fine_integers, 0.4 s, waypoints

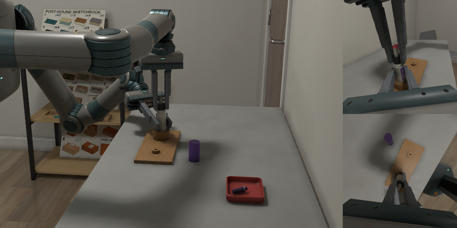R 598 5 902, 0 -1 -100, -98 -21 1, 23. L 604 -6 844, 47 -81 -34, -86 -51 0, 30. Base. Camera 678 -1363 1312, -3 95 -31, 100 4 0
59802,502,90248,24386,-19701,-1,2349,60426,-587,84390,18988,-10850,13291,3045,0,0,0

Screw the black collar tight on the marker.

59796,558,90155,24284,-19995,29,3843,60497,-561,84193,19124,-10693,13388,0,1,0,-3
